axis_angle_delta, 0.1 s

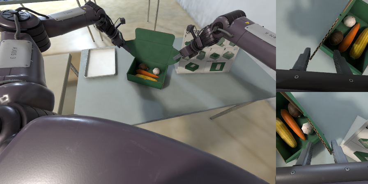R 684 -51 996, 27 41 -87, 83 -55 0, 40. L 683 285 979, 31 -49 -81, -84 -54 0, 50. Base. Camera 122 23 1439, 47 16 -87, 32 -95 0

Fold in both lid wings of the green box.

right position: -0.1 0.0 0.0; rotation: 0.45 -0.88 0.14 0.3; gripper: 0.7
left position: 0.0 -0.1 0.1; rotation: 0.18 -0.98 0.04 0.2; gripper: 1.2
base: 0.0 0.0 0.0
